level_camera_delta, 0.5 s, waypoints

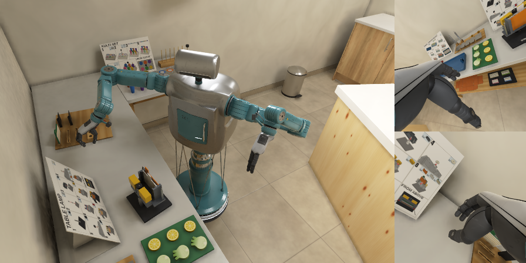R -542 940 972, -7 100 -5, -91 -8 -41, 33, tips 15 23 124, 24 71 126, 7 71 125. L 273 827 761, 0 100 0, 50 0 87, 96, tips 15 12 123, 21 -106 124, 4 -106 125. Base. Camera 1129, 2 66 75, 100 -3 0

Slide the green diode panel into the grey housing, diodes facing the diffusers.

R328526605501507500501t500500500i500500500m500500500 L500500500500500500500 B500500500
